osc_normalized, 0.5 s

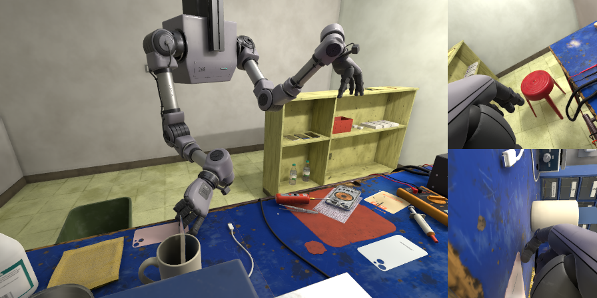R 440 -428 8, -32 -71 -62, 88 -47 9, 36, tips 15 12 112, 24 83 113, 5 43 74, -11 40 66, -27 38 59. L 553 284 302, 7 -1 -100, -20 -98 -1, 96, tips 15 12 123, 26 -105 124, 5 -106 125, -16 -106 122, -40 -102 103. Base. Camera 896 -641 406, -72 60 -34, 65 76 -3

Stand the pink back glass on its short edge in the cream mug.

[0.004, -0.002, 0.058, 0.000, 0.000, 0.000, 0.56, 0.000, 0.035, 0.006, -0.003, -0.026, 0.001, 0.000, 0.000, -0.033, 0.001, 0.000, -0.029, 0.002, 0.001, -0.019, 0.000, 0.000, 0.000, 0.000, 0.000, 0.000, -1.00, 0.000, 0.000, 0.000, 0.000, 0.000, 0.000, 0.000, 0.000, 0.000, 0.000, 0.000, 0.000, 0.000, 0.000, 0.000, 0.000, 0.000, 0.000]
